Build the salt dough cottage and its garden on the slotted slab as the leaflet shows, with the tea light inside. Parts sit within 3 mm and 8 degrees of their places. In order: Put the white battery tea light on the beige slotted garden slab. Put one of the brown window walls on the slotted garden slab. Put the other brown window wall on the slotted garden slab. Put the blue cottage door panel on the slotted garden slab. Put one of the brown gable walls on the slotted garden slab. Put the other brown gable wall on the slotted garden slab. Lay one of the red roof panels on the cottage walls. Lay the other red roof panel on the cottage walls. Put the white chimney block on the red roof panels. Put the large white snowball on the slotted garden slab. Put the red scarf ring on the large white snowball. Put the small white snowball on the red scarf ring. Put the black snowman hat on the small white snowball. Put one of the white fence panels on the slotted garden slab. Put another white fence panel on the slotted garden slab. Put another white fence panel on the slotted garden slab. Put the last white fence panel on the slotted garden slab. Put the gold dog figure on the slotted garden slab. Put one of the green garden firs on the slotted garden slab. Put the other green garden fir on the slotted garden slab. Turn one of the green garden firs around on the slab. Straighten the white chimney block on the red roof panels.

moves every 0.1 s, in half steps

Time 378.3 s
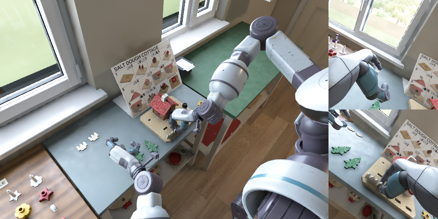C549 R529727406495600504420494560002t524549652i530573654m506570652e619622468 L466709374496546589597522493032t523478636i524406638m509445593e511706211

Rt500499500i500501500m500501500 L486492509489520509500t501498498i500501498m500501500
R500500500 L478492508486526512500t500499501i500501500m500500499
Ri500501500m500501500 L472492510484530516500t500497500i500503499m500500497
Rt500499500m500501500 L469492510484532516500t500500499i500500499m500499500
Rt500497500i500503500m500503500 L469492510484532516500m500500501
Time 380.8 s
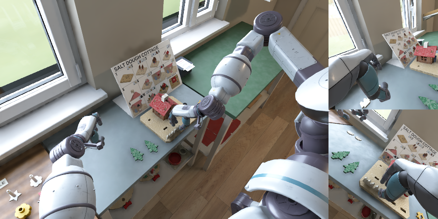C549 R529720406495600505420493560021t521537653i530578654m505578654e620616468 L440704383527590535521530407030t524477635i524407637m509445593e471655233

L472498513483530517500
L473500512483530517500
L473502512484530516500e481496561
L475500513484532516500
L475504513483532517500
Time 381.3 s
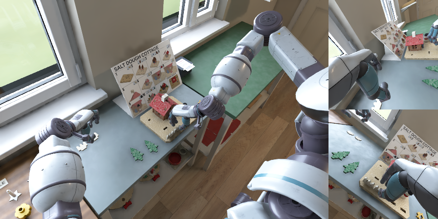C549 R529719406495600505420493560021t521537653i530578654m505578654e620616468 L433704385521596518494519402030t524477635i524407637m509445593e466655248

L475508513483530517500
L473510512484530519500
L475514513486530517500
L476518512483530517500
L476528512483530517500
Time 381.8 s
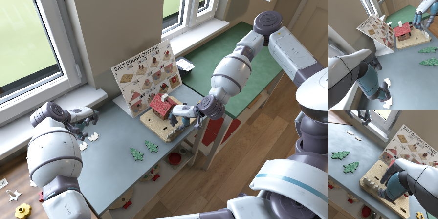C549 R529719406495600505420493560021t521537653i530578654m505578654e620616468 L426708388507600498462501407030t524477635i524407637m509445593e462655266

L476536512483532517500e494494570
L476548512483532517500e497496568
L478556511486530517500e499502564
L481562511487526516500e502506556
L484560509489520512500e504512549
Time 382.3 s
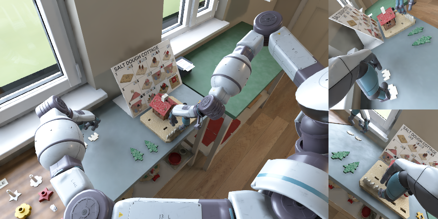C549 R529719406495600505420493560021t521537653i530578654m505578654e620616468 L419721390492599486441484421030t524477635i524407637m509445593e462655282

L493548504492512506500
L497534500
L500516500500500503500
hold
hold
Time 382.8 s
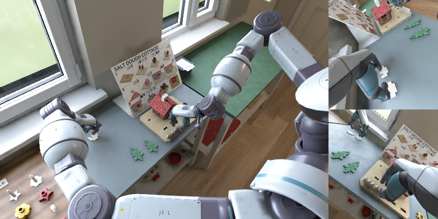C549 R529719406495600505420493560021t521537653i530578654m505578654e620616468 L418727390489598484438481424030t524477635i524407637m509445593e462658286

hold
L500500500
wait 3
L499506498
L497512497
L497520497
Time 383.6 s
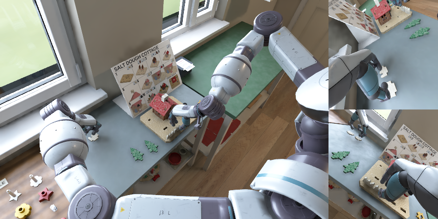C549 R529720406495600504420493560021t521537653i530578654m505578654e620616468 L418728390489598484439481423030t524477635i524407637m509445593e462658286

L497524497
L497526497
L499522498
L500514500
L503508500
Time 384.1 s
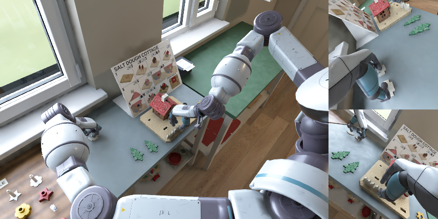C549 R529719406495600505420493560021t521537653i530578654m505578654e620616468 L418733390489598485438481423030t524477635i524408636m509445593e463660287

L511508509
L518506519i500498501
L518506519i499496501
L513506512
Li499495502
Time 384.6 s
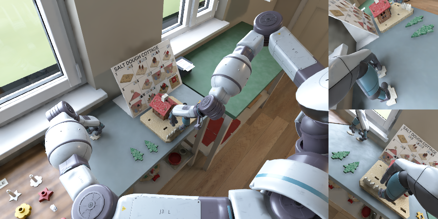C549 R529720406495600504420493560021t521537653i530578654m505578654e620616468 L421733393489598485439481423029t524477635i524408635m509445593e463661288

L501506502
hold
Li499495502
L500506500t500502502i499494505
L500498500t499502503i498493506e497488500
L497490497i498492506
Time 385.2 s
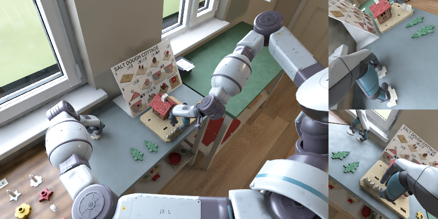C549 R529719406495600505420493560021t521537653i530578654m505578654e620616468 L422732393489598485438481423031t524478637i524407638m509445593e463660288

L491484486504502499500t500501501i498492504
L481482471512504498500
L467486452523508499500i500501499
L460494440530512498500i501504498
L464502444527510498500i501505498
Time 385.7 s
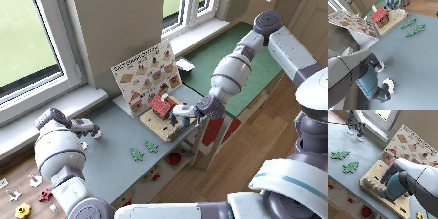C549 R529719406495600504420493560021t521537653i530578654m505578654e620616468 L416729385490599499434493425035t524479638i523401641m509445593e463661277

L475502464519508497500
L487502485510504499500
hold
hold
hold
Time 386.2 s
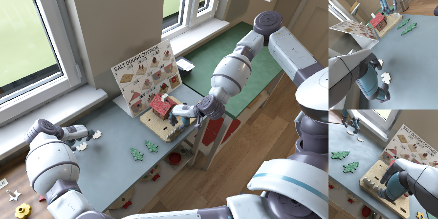C549 R529720406495600504420493560021t521537653i530578654m505578654e620616468 L413729381491599509431500427034t524479638i523405640m509445593e464663272

hold
hold
hold
L502506499
L502512499
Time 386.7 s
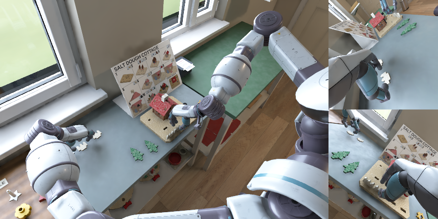C549 R529719406495600504420493560021t521537653i530578654m505578654e620616468 L413730381491599509431500427034t524479638i523405640m509445593e464663272

L502520499
L501522502e500502506
L501524502
L501520502500500500500
L502516499
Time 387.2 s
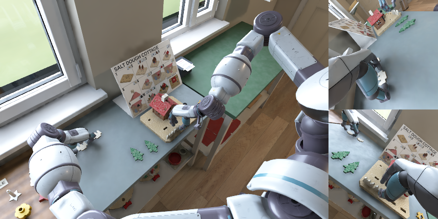C549 R529720406495600504420493560021t521537653i530578654m505578654e620616468 L413735381491599509431500427033t524479638i523405640m509445593e464665273

L500510500
hold
hold
hold
L499512498t501496496i501503496
L499514498t500495496i501505496
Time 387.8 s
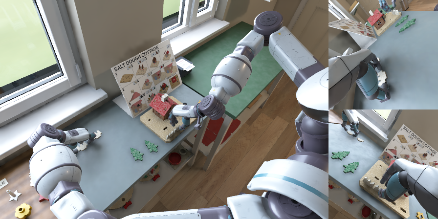C549 R529719406495600505420493560021t521537653i530578654m505578654e620616468 L413736381491599509431501427031t524477636i524407637m509445593e464665273

L499514498
Lt500497498i501504499
L497506497t500501500i500502500
Lt500501502m500500499
Lt500499502i500504499m500500496
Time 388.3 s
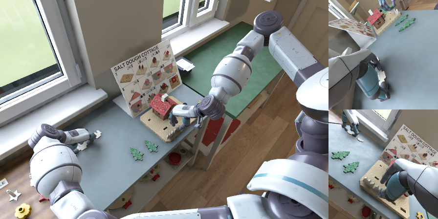C549 R529719406495600505420493560021t521537653i530578654m505578654e620616468 L413737381491599509431501427027t524475634i525409635m509445593e464666274

Lt501496501i501505499
Lm500500496
Lt501495497i501506499m500500496
Lt500497498i500504500m500500496
Lm500500496
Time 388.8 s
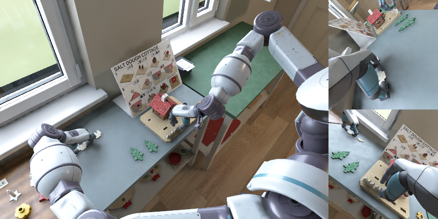C549 R529719406495600504420493560021t521537653i530578654m505578654e620616468 L413737381491599509431500427025t524474634i525411634m509445585e464666274

R498498501499500498500
R488486502494502500500 L499502498
R475472505487506498500 L499500498
R458456509479512497500e509472498 L500496500
R443446514472518495500e505468496 L500492500
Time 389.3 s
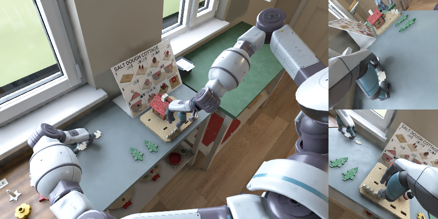C549 R524714407497600496423500563021t521537653i530578654m505578654e621613468 L413736381491599509431500427025t524473633i525411635m509445584e464666273

R436450514468520496500e503480497 L500486500
R433460514466520497500e495496497 L497480500t501496499i501505499
R436476514465520496500e490506498 L500480500
R433480517466522497500 L500474503t501494499i501507498m500500498
R435488516468522496500 L513484502501504502500m500499497
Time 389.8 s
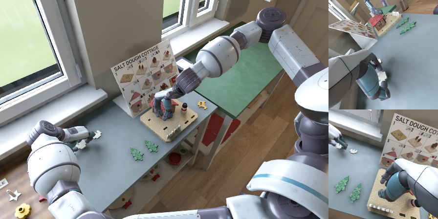C549 R508705409498595468436524573021t521537653i530578654m505578654e619612467 L413732381491599509431500427024t525473634i525412636m509445583e464664272

R433484514466520497500 L522484508506508508500t500495498i501506498m500500497e500488479
R436486514466520497500 L545490510509514514500t500497499i501504499m500500498
R436484514467522499500 L560486512514520520500m500500501
R438484513469520497500 L573484515515524521500i500504499
R439482512469520497500 L571480516517524523500t500496499
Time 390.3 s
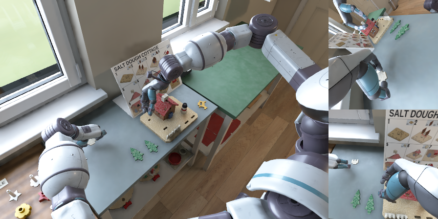C549 R489700412492580440453550572021t521537653i530578654m505578654e613619466 L426727385478595521421496439025t525474634i525412636m509445582e464663262

R449496498475516498500e472522492 L571482516517524523500t500497499
R464512486483512499500 L571484516517524523500
R479520478 L573484515517524523500t500496498i501505498m500500499
R493520480498502501500 L573486515517524523500t500495498i501506498m500500498
R498512488 L571484516517524523500e504494471
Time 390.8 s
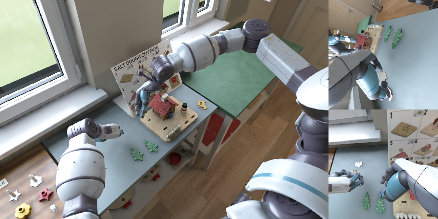C549 R482703408489573432458558570021t521537653i530578654m505578654e607623464 L444723390465584541412485455025t525473634i525412636m509445581e467663252

L571484516515524521500t500494498i501507497m500500498
L571484516515524521500
L571484516517524523500
L568486516517524523500
L568484516517524523500
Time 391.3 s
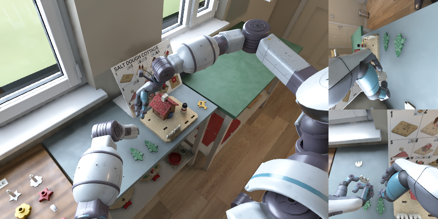C549 R482703408488573433458558570021t521537653i530578654m505578654e607624464 L462718395460569560409472471025t525473634i525412635m509445579e468662246

L569486517515524524500
L569488517515524524500e500500494
L567486517515524521500e500500497
L563486515515522521500e502502496
L549490511511518517500
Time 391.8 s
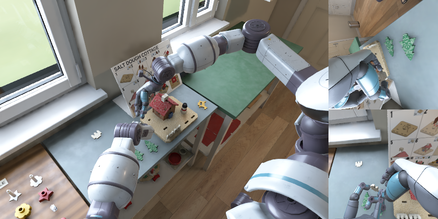C549 R482703408488573433458558570021t521537653i530578654m505578654e607624465 L479714400461552576412456485025t525473634i525412635m509445579e468663245

L534494506509512511500
L515496503504506505500
R500500500 Lt499497499i501505498
Lt499498499m500500501
Lt499497499m500500502
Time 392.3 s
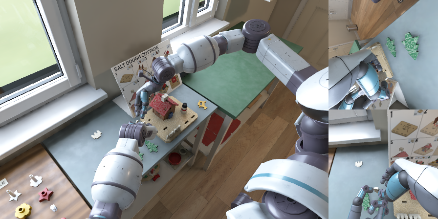C549 R482703408488573433458558570021t521537653i530578654m505578654e607624464 L482713400462549579413453487025t524474634i525412635m509445579e468664245

Li500504499m499503499
Lm499503499
hold
Lm500502500
hold
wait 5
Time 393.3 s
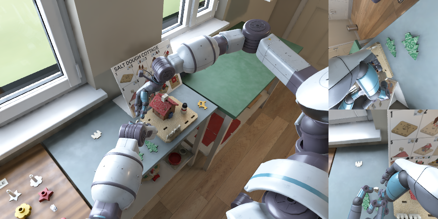C549 R482703408488573433458558570021t521537653i530578654m505578654e607624464 L482713400462549579412453487023t524473634i525412635m508449579e468664245

R502500496504502502500
R502502490511504504500
R500506482515506506500
R499510477516508507500e484472490 L500500500
R496518477512506505500e481484490
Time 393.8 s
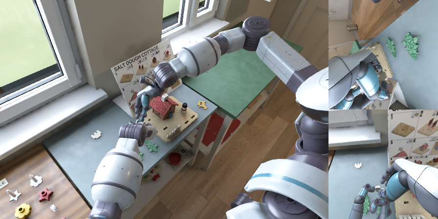C549 R482705404482579441459548577021t521537653i530578654m505578654e605620463 L482713400462549579412453487023t524473634i525412635m508449579e468664245

R496524480
R496522485
R498516491
R499508496
hold
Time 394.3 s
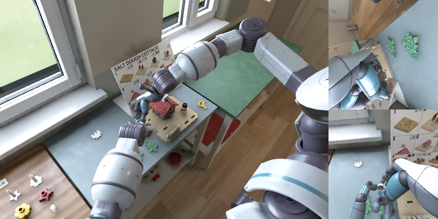C549 R481709402482580442459547578020t521537653i530578654m505578654e602621462 L482713400462549579412453487023t524473634i525412635m508449579e468664245

hold
hold
Rt501508500i500494500m500493501
Rt503522494i501487495m501487494
Rt503522494i501487496m501487494
Rt504523491i500487495m501487493
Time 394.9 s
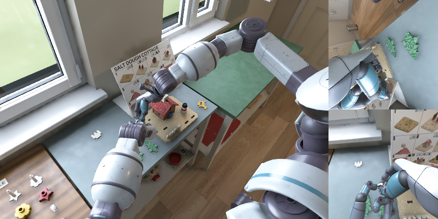C549 R481709401482580442459547578003t523547652i531571652m506570652e602622462 L482713400462549579412453487023t524473634i525412635m508449579e468664245

Rt504525488i499487494m501488493
Rt503526488i499487494
Rt503525488
hold
hold
Rt498504500i499503502m499504503 Lt500498499i500502499
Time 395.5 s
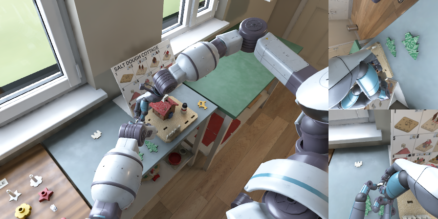C549 R481709401482580442459547578001t524548651i531570652m507569651e602622462 L482713400462549579412454487023t524474634i525412635m508449579e468664245

Rt499513496i499497499m499501501 L500502500t500499500i500500501
Rt501521492i499491496m500497499 Lt500501500i500499500
Ri499488495m500493497 L498500501
Ri499487496m500491497 Lt500502500i500498500
Lt500503500i499497500m500500503
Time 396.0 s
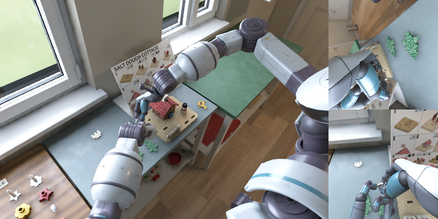C549 R481709402482580442459547578002t523550651i529572653m505572653e602621462 L482713400462549579412454487025t524475634i525410636m508449579e468664245

Lt498505504i498494504m500499507
Rm501493497 L502498499t500503504i499495504m501498509
L505494490t500502503m501498509
R501500502 L509488479t500500501m500498507
R513500502504496499500 L511480467499498498500
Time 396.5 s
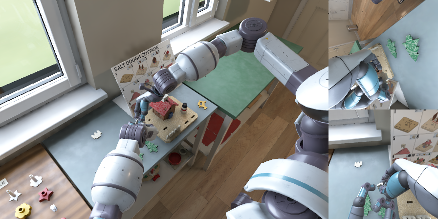C549 R481709402482580442459547578002t523549651i529572653m506571653e602621462 L483712398462549579412454487033t523479638i524405640m509447591e469663243

R529498507510492497500 L508476460497496497500
R554498512519486492500 L493484470494490490500
R574496516524480488500e531456508 L472496485490482482500t501500500
R588494515527478488500e538448507 L453508503488478479500
R597492513528478487500e539448506 L444512511486476478500
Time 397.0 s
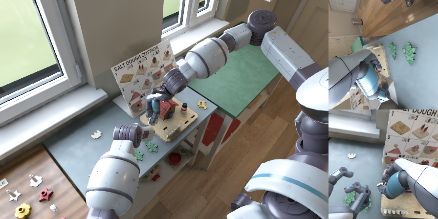C549 R499708406495590457450536579002t523549651i529572653m506571653e609614464 L477710393459560569410463478033t524479638i524405640m508446592e469660239

R605492506528478484500e538454505 L441514511485474476500
R605488503528476484500e535452502 L438510510485474476500
R603492502528476484500e535452502 L440514509485474476500
R602492506528476484500e533452499 L439514512485474476500
R596500511528478484500e527464498 L439516512485474476500
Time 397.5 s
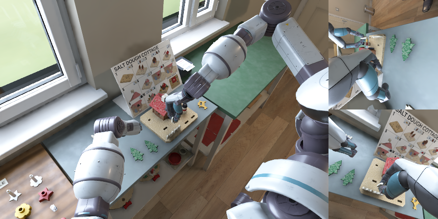C549 R526706408513597482438523575002t523549651i529572653m506571653e619602465 L461714395461577550410480461033t524479638i524405640m508446592e467661247

R585508523528478484500e526466499 L439514512485474476500
R565526540526478484500t502519493m501492496e514482498 L438514510485472476500
R544540552524480485500e506496500 L438514510485472476500
R526554546519484489500e495512504 L437516512485474476500
R516560534512490493500 L437518512485474476500
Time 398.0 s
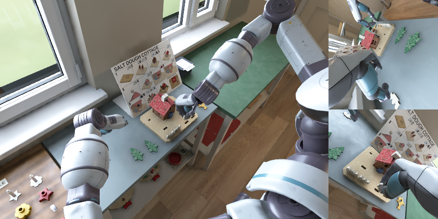C549 R540715419525597505428515568002t523549652i529572653m507571653e622599465 L446719397470590530418492443033t524479638i524405640m508446592e465662258

R508550519 L437514512486474478500
R505534509502498499500e498538510 L437514509485474479500e493496548
R503516500e501528507 L438516510485474479500e494496552
L440518509486474478500e495500556
L447524508488478479500
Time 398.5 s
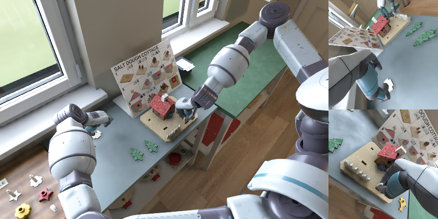C549 R541722421526596506427515567002t523549652i529572653m507571653e622606467 L431723399485598513433499426033t524479638i524405640m508446592e464663271

L455530506489482483500
L473532505494488492500
L488528502
L499518498
hold
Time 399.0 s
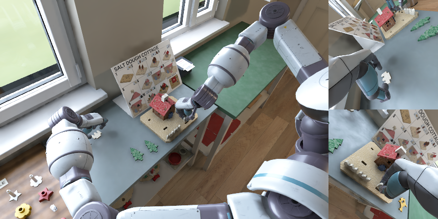C549 R541722421526596506427515567002t523549652i529572653m507571653e622606467 L426730399490599508438500422033t524479638i524405640m508446592e464665278

hold
hold
hold
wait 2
R502504499500494500500 L503504500
R502510499497490500500 L503510500
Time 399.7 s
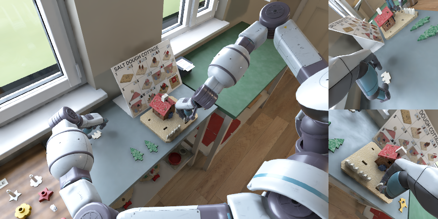C549 R541722421526596506426515566002t523549652i529572653m507571653e622606467 L426730399489599508438500422033t524479638i524405640m508446592e464665278

R502514499497488500500 L504518499
R500514500497492500500 L504522499500498497500
R502512499e508516506 L503524500
R500508500e509522508 L500522500500500500500
R500504500500498500500e507516505 L500516500
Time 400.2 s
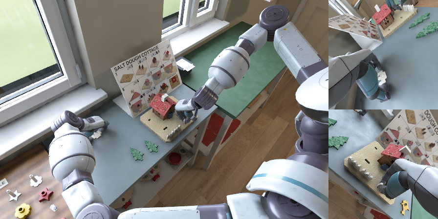C549 R541725421526596506423517561002t523549652i529572653m507571653e624610468 L427735399490599508438500421033t524479638i524405640m508446592e465668278

L500508500
R502504499
hold
hold
hold
Lt499500500
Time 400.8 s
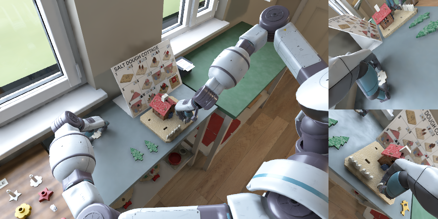C549 R541725421526596506422517561002t523549652i529572653m507571653e624610468 L427736399490599508438501421033t524479638i524405639m508446592e465669278

hold
hold
R500500500
R500498500501500502500t501519493i500488495m500492496
Li500499501
R497500503
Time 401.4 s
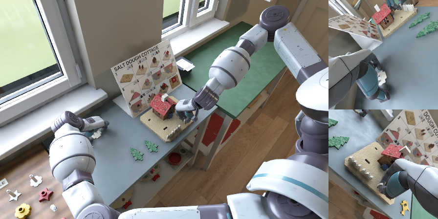C549 R541724421525597507422516561002t523549652i529571653m506571653e625610468 L427736399490599508438501421033t523479638i524405639m508446592e465669278

R495502504
R495502504
R495500504
R493500504
R493502501 Li500499501
